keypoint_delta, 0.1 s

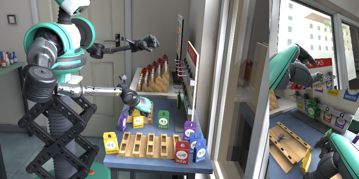R 23 498 1079, -17 84 52, 95 1 30, 47, tips 15 4 124, 15 89 126, 6 43 74, -10 40 66, -22 39 59. L 98 233 1336, 26 34 -90, -59 80 13, 8, tips 15 -30 124, 15 -63 126, 6 -44 74, -10 -41 66, -21 -39 59. Base. Camera 583, 0 33 94, 100 0 0

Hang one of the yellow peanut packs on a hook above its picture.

R498507506505501500497500498t500500500i500500500m500500500r500500500l500500499 L500500500502497500497504501t500500500i500501500m500500500r500500500l500500499 B500500500
